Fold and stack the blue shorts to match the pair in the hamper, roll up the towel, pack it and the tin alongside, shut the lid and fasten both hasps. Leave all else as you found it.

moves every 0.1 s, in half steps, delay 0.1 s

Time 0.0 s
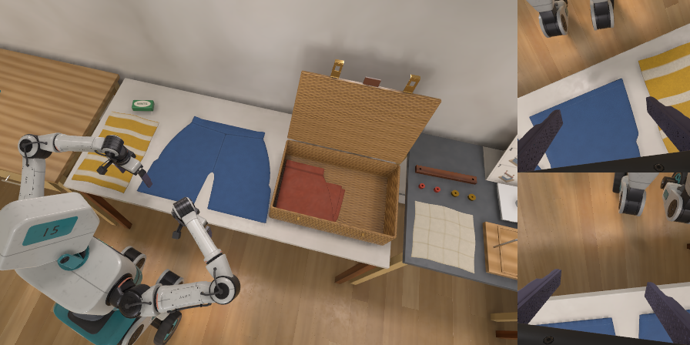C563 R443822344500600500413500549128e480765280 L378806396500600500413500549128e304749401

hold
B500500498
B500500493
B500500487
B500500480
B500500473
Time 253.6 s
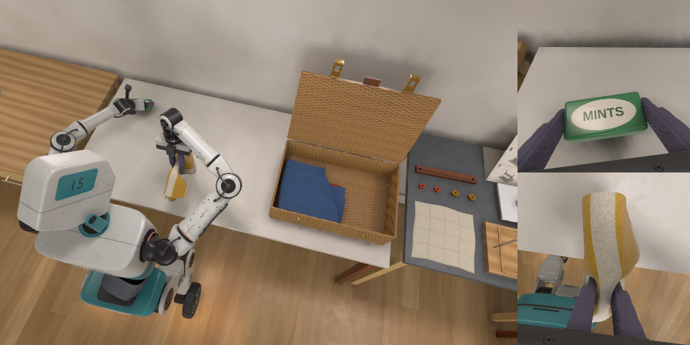C563 R427785394493596473597500475020e482746362 L355838522502575566600500497109e313769416

L501462465500522500500
L500456454499526498500
L501452444499526498500
L503448433498526501500
L503448427498526501500e432456471
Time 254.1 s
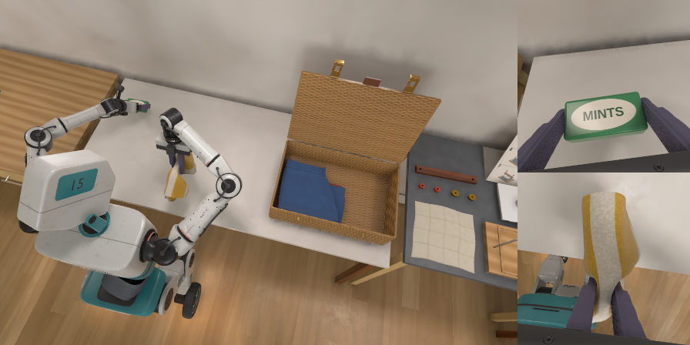C563 R427785394493596473597500475020e482746362 L355827511514575565598500478109e296758413

L504448422498526501500e435460468
L505448418498526501500e435470466
L506450415500528500500e439476465
L506454415500528500500
L507460419498526501500
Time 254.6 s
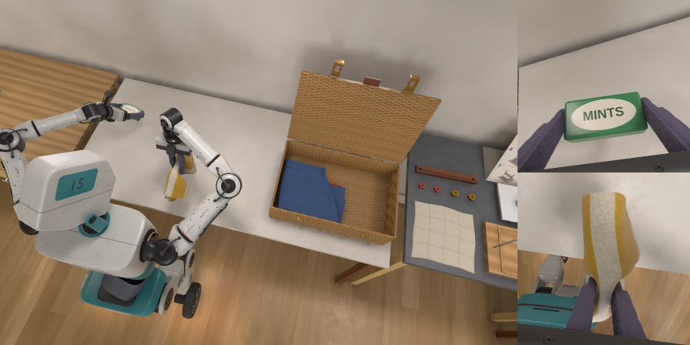C563 R427785394493596473597500475020e482746362 L356813489529575559589501455109e277748404

L510464421498526501500
L510470423498528501500
L511472425499530498500
L513474424498532499500
L515474424498532501500e473500476
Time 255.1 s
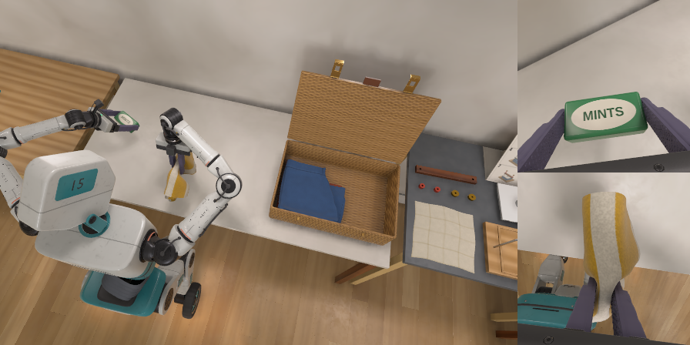C563 R427785394493596473597500475020e482746362 L358803467544575550575500434109e265748395

L517476423500532500500e477498477
L519478423500532500500
L518480421498530501500
L520480420498530501500
L522482420500532500500
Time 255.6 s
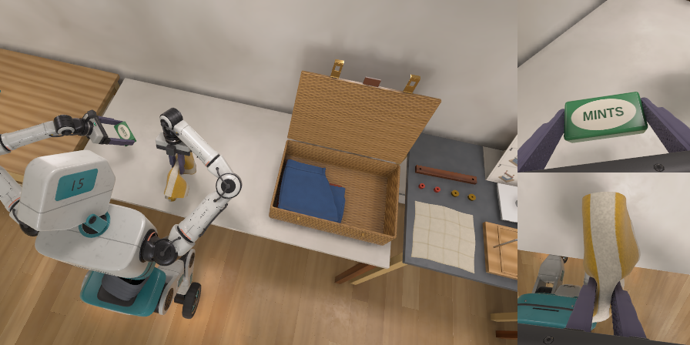C563 R427785394493596473597500475020e482746362 L362798448555575536555500416109e258748389

L522486420500532500500
L524488419498530499500
L523490423498528501500e499496498
L514494453500518500500e499494498
L506498484
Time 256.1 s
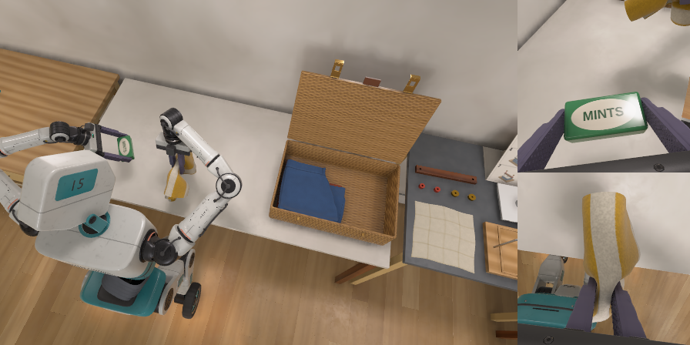C563 R427785394493596473597500475020e482746362 L369793424563576517526500404109e256749387

hold
hold
hold
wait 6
B500500499
B500500495
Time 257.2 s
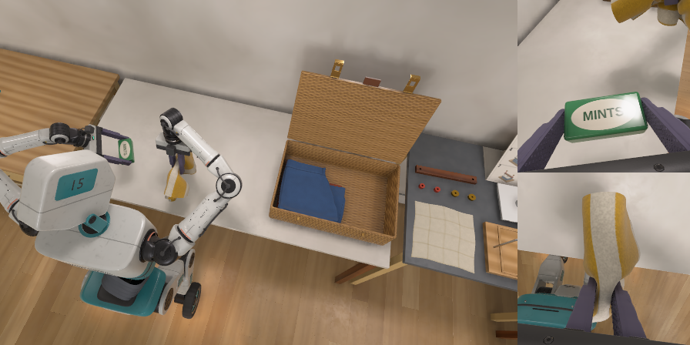C563 R427785394493596473597500475020e482745362 L370793422564575516524500403109e256749387

B500500489
B500500482
B500500476
R501500498 B500500470
B500500463
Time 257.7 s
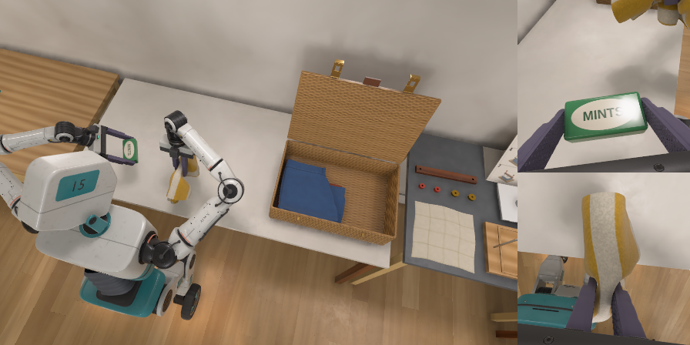C563 R431785391492596474595500470020e484745356 L376793422565575512519500402109e260749393

B500500457
B500500451
L501500498 B500500446
R502500499500502500500 B500500441
B500500437
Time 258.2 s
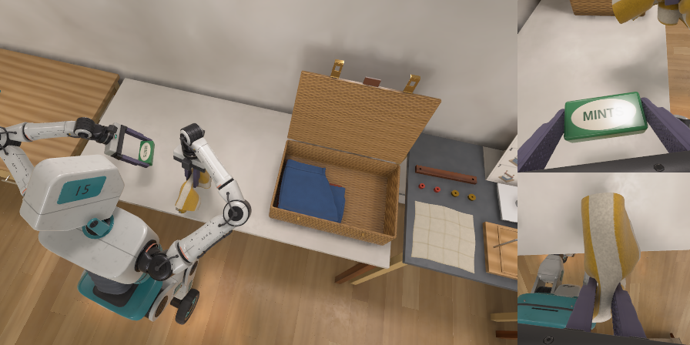C563 R444785379487596475589500455020e490746335 L394793419566575501502500400109e275749411

L500498500 B500500433
B500500429
B500500425
B500500422
B500500420
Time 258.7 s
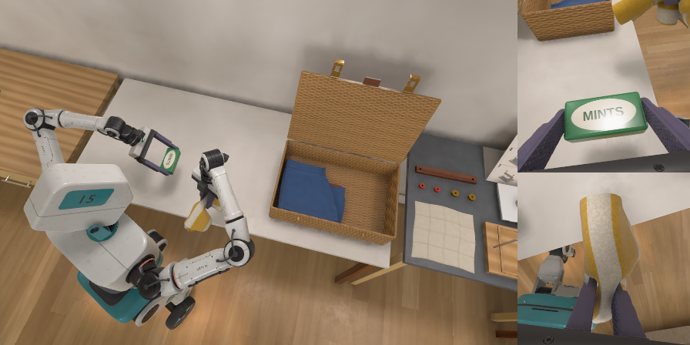C563 R458785356481596480574500432020e492746302 L421793408564575484475500403109e304749431

L500500500 B500500419
B500500418
B500500417
B500500416
B500500417
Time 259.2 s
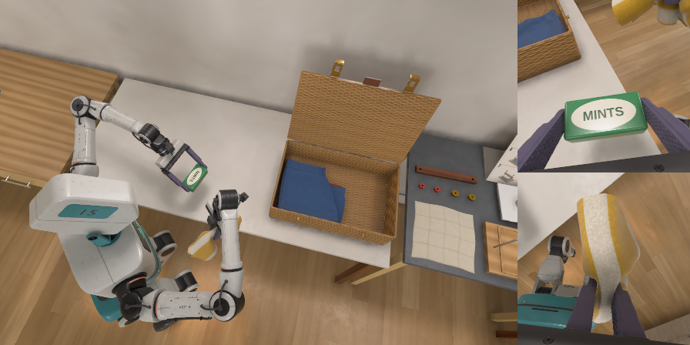C563 R467785326476596487549500413020e482746264 L448793387555575465446500416109e344749445

B500500418
B500500420
B500500422
B500500424
B500500427
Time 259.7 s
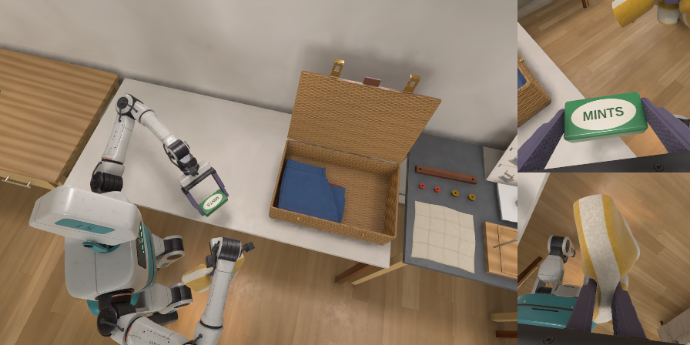C563 R466785294473596495520500402020e461746231 L466793358542575449423500436109e386749446

B500500431
B500500435
B500500439
B500500444
B500500450
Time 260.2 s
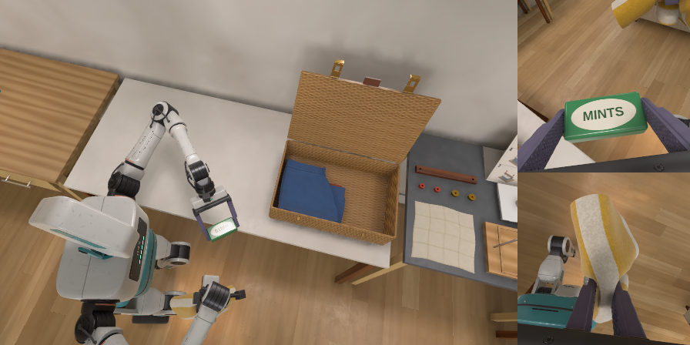C563 R458785270472596502494500400020e437746210 L475793331527575440409500458109e419749437

B500500456
B500500461
B500500467
R501500502 B500500473
L501498502 B500500480
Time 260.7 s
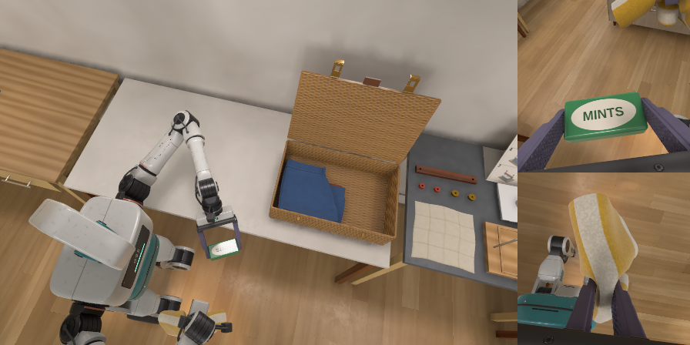C563 R449785255473596507478500403020e419746200 L476793313517575437404500474109e439749427

B500500487
L501500502 B500500493
B502500498
B506500500
B512500500
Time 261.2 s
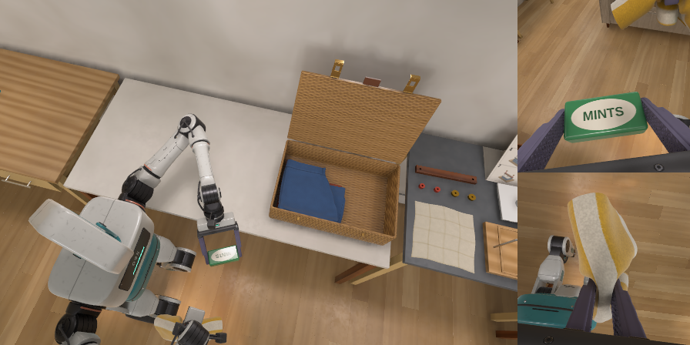C563 R447785252473596508473500404020e414746198 L476793309514575436402500478109e444749423

R502500499 B519500500
B526500500
B532500500
B537500500
B542500500
